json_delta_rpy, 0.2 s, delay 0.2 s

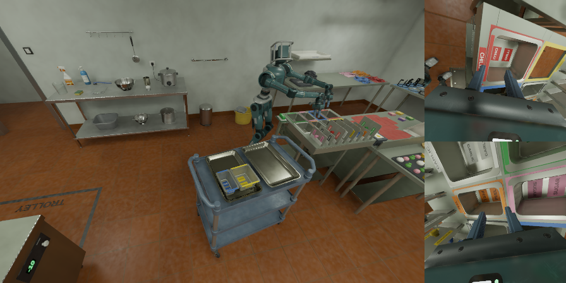R 624 -77 988, 30 -21 -93, -76 53 -37, 42. L 622 254 982, 30 -21 -93, 76 -53 37, 42. Base. Camera 844 -1935 1882, -51 57 -64, 73 68 3

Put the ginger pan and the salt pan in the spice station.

{"right": {"position": {"x": -26.2, "y": -30.3, "z": 12.3}, "rotation": {"roll": 0.0, "pitch": -0.6, "yaw": 8.4}}, "left": {"position": {"x": -9.4, "y": -39.5, "z": 8.2}, "rotation": {"roll": 0.1, "pitch": -0.7, "yaw": 8.6}}}
